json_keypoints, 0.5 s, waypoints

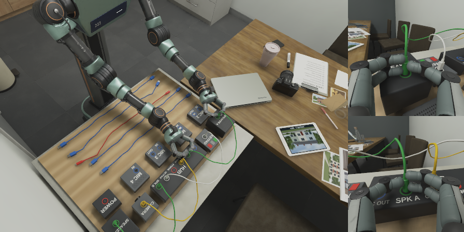R 778 -219 73, 97 -22 -9, -22 -98 2, 3, tips 0 -11 129, 12 7 129, -12 10 130. L 780 31 92, 88 -47 -8, -47 -88 -1, 3, tips 0 10 130, 12 -9 130, -12 -12 131. Base. Camera 895 -618 1006, -26 47 -84, 80 60 8
{"right": {"points": [661.8, -193.2, 83.6, 780.9, -208.0, 72.7, 776.0, -230.3, 73.2], "thumb": [0.0, -11.4, 128.8], "index": [11.5, 7.4, 129.4], "middle": [-11.5, 9.8, 130.4]}, "left": {"points": [674.7, 87.3, 101.0, 774.9, 21.1, 91.5, 785.8, 41.5, 91.8], "thumb": [0.0, 9.9, 129.6], "index": [11.5, -9.2, 130.1], "middle": [-11.5, -11.5, 131.1]}, "base": [0.0, 0.0, 0.000]}

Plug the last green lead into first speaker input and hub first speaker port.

{"right": {"points": [664.0, -193.1, 79.3, 785.0, -199.4, 68.3, 776.6, -238.2, 69.5], "thumb": [0.0, -19.6, 129.9], "index": [11.5, 19.0, 131.3], "middle": [-11.5, 17.1, 130.2]}, "left": {"points": [675.9, 87.5, 98.9, 772.3, 13.9, 90.0, 790.9, 48.8, 90.1], "thumb": [0.0, 18.7, 129.3], "index": [11.5, -18.5, 130.2], "middle": [-11.5, -17.3, 130.8]}}
